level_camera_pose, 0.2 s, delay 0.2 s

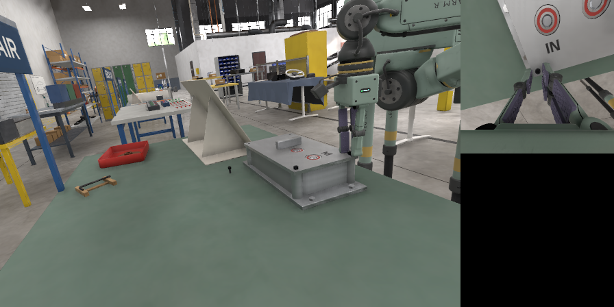R 245 186 530, 0 100 0, -1 0 100, 18. Base. Camera 1139, -4 30 95, 99 12 0
R561546383500600500499500600018 B500500500

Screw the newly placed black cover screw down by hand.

R561546384500600500418500558018
